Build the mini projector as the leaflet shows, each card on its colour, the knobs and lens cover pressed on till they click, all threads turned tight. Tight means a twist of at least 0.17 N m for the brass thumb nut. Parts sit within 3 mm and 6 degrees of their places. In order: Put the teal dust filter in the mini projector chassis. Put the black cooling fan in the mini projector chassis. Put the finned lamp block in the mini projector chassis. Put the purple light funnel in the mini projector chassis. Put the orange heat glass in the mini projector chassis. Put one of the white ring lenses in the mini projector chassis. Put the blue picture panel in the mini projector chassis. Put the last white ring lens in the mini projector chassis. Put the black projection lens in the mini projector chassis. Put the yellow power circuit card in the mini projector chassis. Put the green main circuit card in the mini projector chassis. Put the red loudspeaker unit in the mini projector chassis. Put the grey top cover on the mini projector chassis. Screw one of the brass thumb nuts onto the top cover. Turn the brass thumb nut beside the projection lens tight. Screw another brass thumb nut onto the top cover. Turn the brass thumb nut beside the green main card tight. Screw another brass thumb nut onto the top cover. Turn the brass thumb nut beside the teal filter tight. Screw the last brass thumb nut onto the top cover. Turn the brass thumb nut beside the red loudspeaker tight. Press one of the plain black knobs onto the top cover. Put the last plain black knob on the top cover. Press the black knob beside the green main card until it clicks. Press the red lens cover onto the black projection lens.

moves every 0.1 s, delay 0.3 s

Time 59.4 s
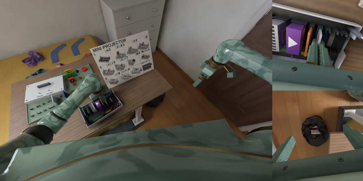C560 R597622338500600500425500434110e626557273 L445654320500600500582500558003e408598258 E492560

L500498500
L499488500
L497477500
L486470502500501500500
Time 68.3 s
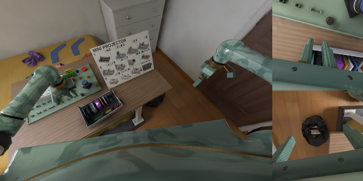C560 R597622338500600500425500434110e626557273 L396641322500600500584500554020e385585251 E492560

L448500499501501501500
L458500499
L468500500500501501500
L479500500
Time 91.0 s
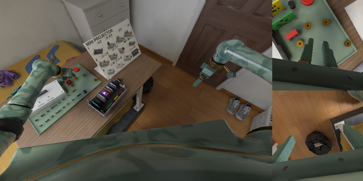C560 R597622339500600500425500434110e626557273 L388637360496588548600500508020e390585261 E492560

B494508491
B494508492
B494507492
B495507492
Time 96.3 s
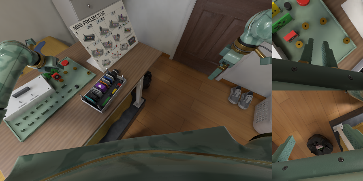C560 R598592330500600500425500434110e632543266 L389607351496588548600500508020e381576255 E492560

Re501514503 Le493512506
Re501514503 Le493512506
Re501515504 L500500499e493512506
Re500515504 Le493512506
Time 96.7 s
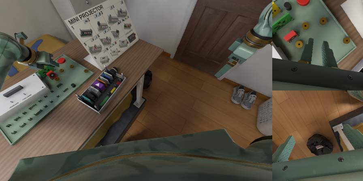C560 R598583326500600500425500434110e633539264 L389598347496588548600500508020e378573254 E492560

Re500514504 L500501500e494510506
Re500511503 Le495508505
R500501500e500508503 Le496505504
Re500507502
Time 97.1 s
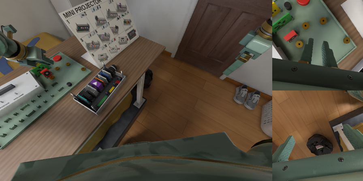C560 R599574322500600500425500434110e634536261 L390589343496588548600500508020e376569252 E492560

L500501499
Re500504501 Le499503501
hold
hold
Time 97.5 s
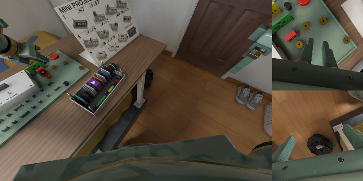C560 R599569320500600500425500434110e634535260 L390584341496588548600500508020e374566251 E492560

hold
hold
hold
E501499
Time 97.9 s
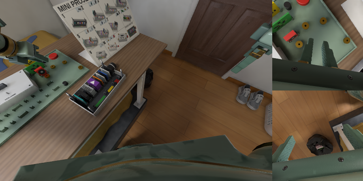C560 R599568319500600500425500434110e634534260 L390583340496588548600500508020e374566251 E492560

L500500500 E516491
E544475
E579454
E609437
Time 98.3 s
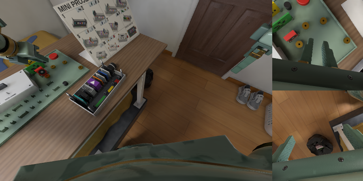C560 R599568319500600500425500434110e634535259 L390583340496588548600500508020e374566251 E493560

E623429
E620431
E599443
E564463
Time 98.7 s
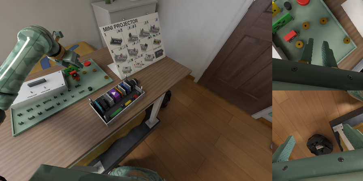C549 R621571279500600500408500462110e635538212 L430586366512588547597500476020e387569287 E511549

hold
hold
hold
hold
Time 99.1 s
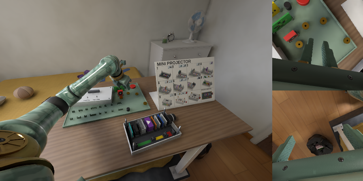C536 R630576225500600500400500500110e617543157 L488591379529588538580500440020e417574323 E534536

hold
hold
L494501510497493500540
L488503521494486501540
L483505533492478501540
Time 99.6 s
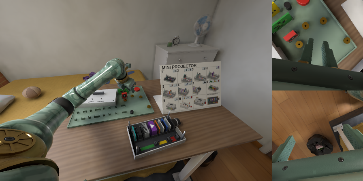C535 R630577221500600500400500503110e615543154 L492591380530588538578500438020e420575325 E535535

L479507540492473502515
L476507545492469502500
L475507547493468503500
L477506544495470503500
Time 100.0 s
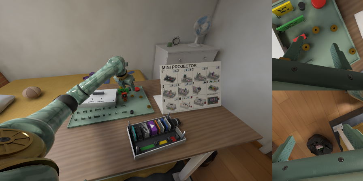C535 R630577221500600500400500503110e615543154 L487593390521591535591496458068e423573328 E536535

L479505538496472503500
L483503530498477502500
L487502523500483502500
L493501513501491502500
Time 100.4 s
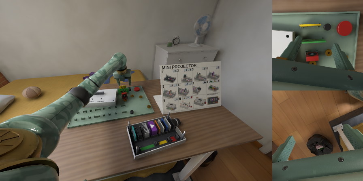C535 R630577221500600500400500503110e615543154 L477596408502595530600497501068e436567333 E536535

hold
hold
hold
L499512500
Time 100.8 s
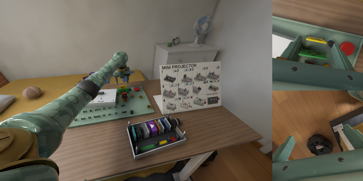C535 R630577221500600500400500503110e615543154 L473598416494596528598500521068e447560336 E536535

L499525500
L498529500
L499523500
L500513499
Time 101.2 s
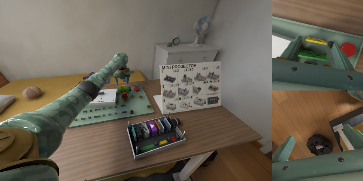C535 R630577221500600500400500503110e615543154 L473601417494595529598500521068e447560336 E536535

L500504499
hold
L499500500500499500460
L500499500500499500460
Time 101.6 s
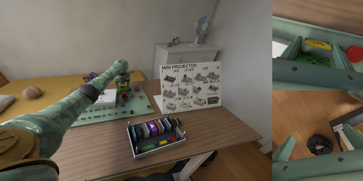C535 R630577221500600500400500503110e615543154 L473609417494595529598500521068e446564335 E536535

L500499500500500500460
L500499499500500500490
L500499499500500500490
L500500500500500500490
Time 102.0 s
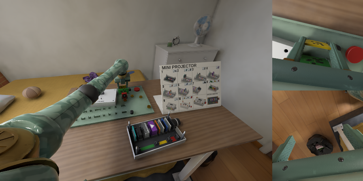C535 R630577221500600500400500503110e615543154 L473609417493595529598500521053e447564335 E536535

hold
hold
hold
hold
L500486499
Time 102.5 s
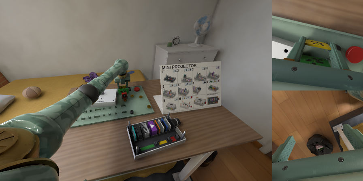C535 R630577221500600500400500503110e615543154 L473609417493596529598500521053e447564335 E536535

L500472498
L504458491
L510454480
L520462464
L527476450499499500500
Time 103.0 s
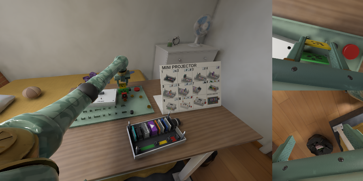C535 R630577221500600500400500503110e615543154 L473602416494595529598500522053e446563336 E536535

L531488442
L533495440499499500500e483497499
L534499439499498500500e481482503
L532502438498498500500
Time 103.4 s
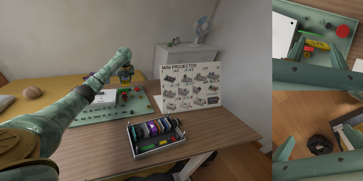C535 R630577221500600500400500503110e615543154 L482588400494595530597499522053e442565335 E536535

L532502439e499479505
L534502438498499500500e508478506
L533501438498498500500
L533501438
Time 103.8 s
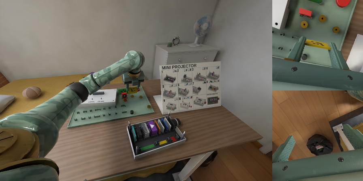C535 R630577221500600500400500503110e615543154 L496588375493595530597500524053e436561335 E536535

L533501439
L533501439499499500500
L533500439499498500500e543483501
L532500440e547484497
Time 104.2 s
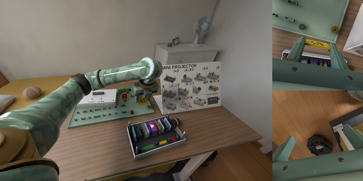C535 R630577221500600500400500503110e615543154 L510588350492595530597500526053e442553337 E536535

L529501445499499500500e546485494
L525500453499499500500e541487492
L519500463
L514500473
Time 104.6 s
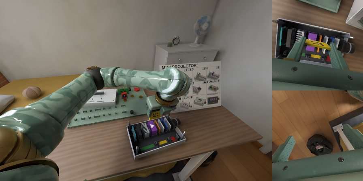C535 R630577221500600500400500503110e615543154 L523588325492595529596500527053e459546338 E536535

L508500484
hold
hold
hold
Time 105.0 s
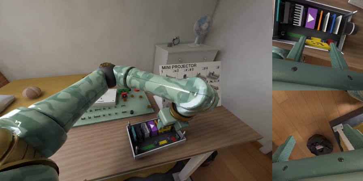C535 R630577221500600500400500503110e615543154 L530588311491595529596500528053e473541334 E536535

L500509500
L501518500
L501526500
L500528500e500527498
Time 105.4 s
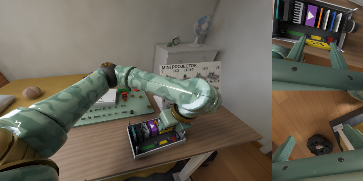C535 R630577221500600500400500503110e615543154 L531588311492596528596500528053e474541334 E536535

L500526500e499526497
L500522500e499522497
L500518500e499517497
L499517499e499516497
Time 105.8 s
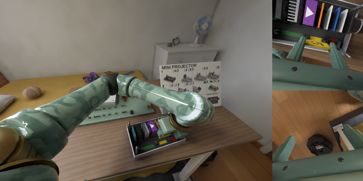C535 R630576221500600500400500503110e615543154 L531599311491596528596501528053e474549333 E536535

L499515500e499515497
L500514500e499514497
L500508500e499508498
hold
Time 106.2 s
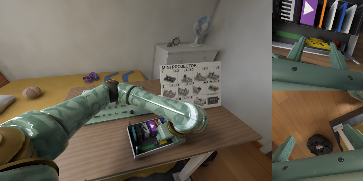C535 R630577221500600500400500503110e615543154 L531607311491596528596500528053e474557332 E536535

L500501500
hold
hold
hold
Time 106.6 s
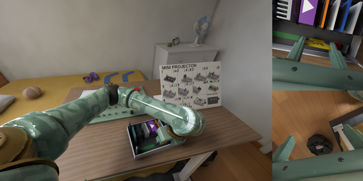C535 R630577221500600500400500503110e615543154 L531610311492595528596500528053e473561332 E536535

hold
hold
hold
hold
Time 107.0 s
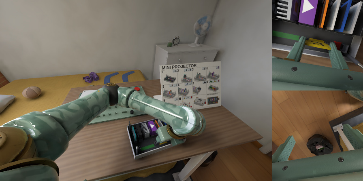C535 R630577221500600500400500503110e615543154 L531610311492595528596500528053e473561332 E536535

hold
hold
hold
hold
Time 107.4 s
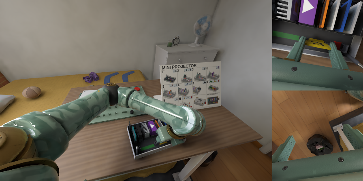C535 R630577221500600500400500503110e615543154 L531610311492595528596500528053e473561332 E536535

hold
hold
hold
hold
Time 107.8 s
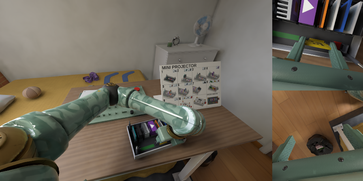C535 R630577221500600500400500503110e615543154 L531610311492595528596500528053e473561332 E536535

hold
hold
hold
L500501500500500500510
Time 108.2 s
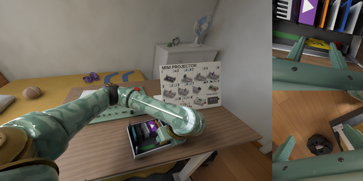C535 R630577221500600500400500503110e615543154 L531610311492595528596500528053e473561332 E536535

L500501500500500500506
hold
hold
L499497499
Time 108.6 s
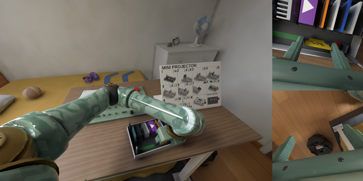C535 R630577221500600500400500503110e615543154 L531611311492595529596500528063e473561332 E536535

L499488499
L499478501500499500500
L494469510500494498500
L486466522499489495500
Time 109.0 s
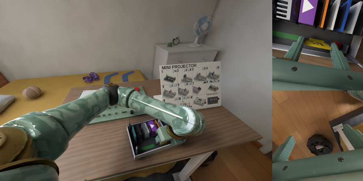C535 R630577221500600500400500503110e615543154 L531610311492596528596500528059e473561332 E536535

L477474536498484491500e457490512
L471486546498480489461e446505509
L468495551497478489500e443511505
L468499552497477490500e445511501
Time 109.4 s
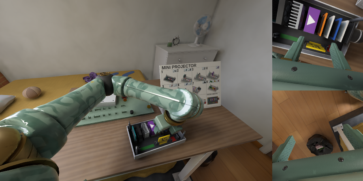C535 R630577221500600500400500503110e615543154 L527597317494596527592495538059e469551335 E536535

L468502551496477490500e450511496
L467502552496477490500e454509494
L466501552496478490500
L467501552496478491500
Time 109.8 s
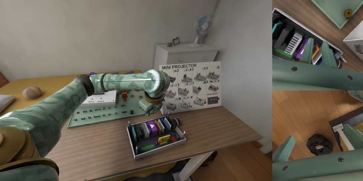C535 R630577221500600500400500503110e615543154 L515595338501598521574485566020e446554337 E536535

L468501552495477491500
L468501552494477491500
L468501551494477491500
L468501551494477492500
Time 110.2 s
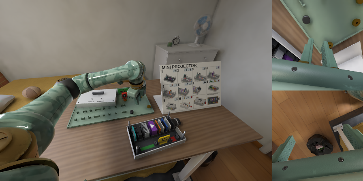C535 R630576221500600500400500503110e615543154 L501596361509598516546482587020e429556335 E536535

L469501550494478493500
L470500549493479493500
L473500544493481494500
L477501538494483495500
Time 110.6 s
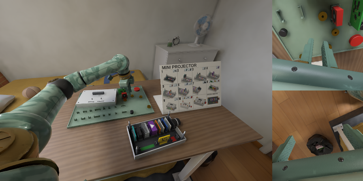C535 R630576221500600500400500503110e615543154 L487597382516598510512487598020e422556333 E536535

L483500530496487496500
L488500522497490497500
L494500512
L499499504500498500500
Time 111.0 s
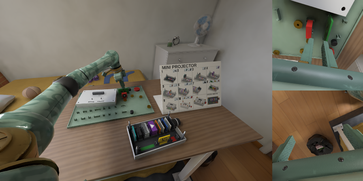C535 R630576221500600500400500503110e615543154 L476597400523597505485498599020e427555335 E536535

hold
hold
L500500499
hold
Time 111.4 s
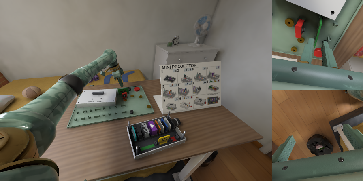C535 R630576221500600500400500503110e615543154 L473597405524597505478500598020e432553336 E536535

L501503499
L502511500
L503518500500501500500
L504522500
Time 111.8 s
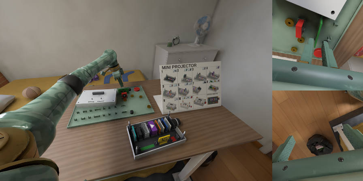C535 R630576221500600500400500503110e615543154 L474597405524597505478500598020e432553336 E536535

L504521500
L503517500
L501511500
hold
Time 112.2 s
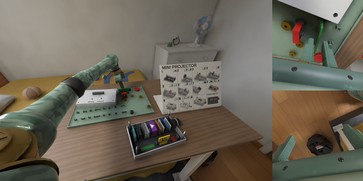C535 R630576221500600500400500503110e615543154 L475605405524597505479500598020e433556336 E536535

L500500500
L500499500500500500480
hold
hold
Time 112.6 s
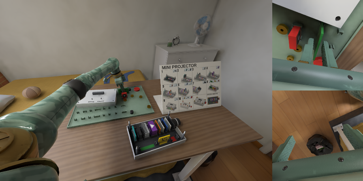C535 R630576221500600500400500503110e615543154 L475609405524597505479500598020e435558335 E536535

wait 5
L500499499
hold
hold
hold
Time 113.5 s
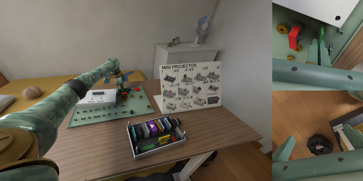C535 R630576221500600500400500503110e615543154 L476609405524597505479500598003e435558336 E536535

L500486500
L500471498
L503458490
L507454479
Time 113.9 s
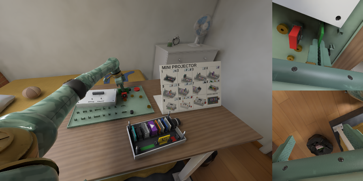C535 R630576221500600500400500503110e615543154 L476609405524597505479500598003e435558335 E536535

L512462461500499500500
L518474446
L521488436499499500500
L522496433498499500500
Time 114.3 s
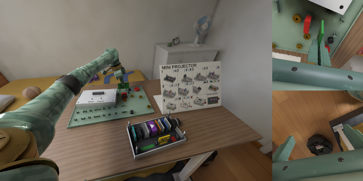C535 R630576221500600500400500503110e615543154 L478592399524597506479499598003e430553335 E536535

L522500433498499499500
L521501433498499499500
L522500433
L522500434499499500500
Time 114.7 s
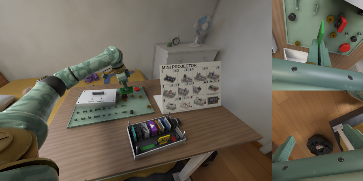C535 R630576221500600500400500503110e615543154 L486587374523597507476498597003e416552331 E536535

L523501433499499500500
L522501434498499500500
L522501433498499500500
L522500435499499500500
